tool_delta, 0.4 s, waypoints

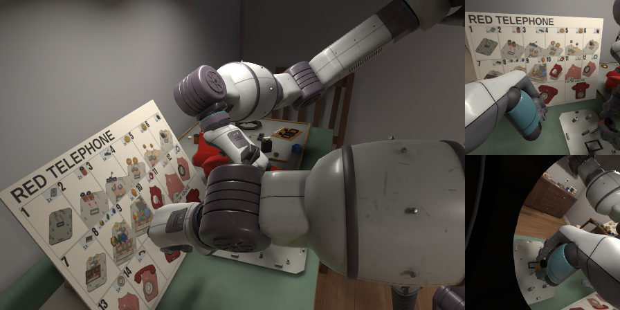R 36 410 601, 3 100 -2, 68 -3 -74, 12, tips 22 40 153, 33 72 154, 9 73 154. L -61 414 475, 18 84 51, 97 -9 -20, 0, tips 30 -53 101, 26 -59 153, 8 -54 93. Base. Camera 503, 0 44 90, 100 -1 0

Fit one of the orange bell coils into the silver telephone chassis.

R500500512500499500488t501508498i499497499m500496499 L500500500t500498499i499498500m500500500 B500500500
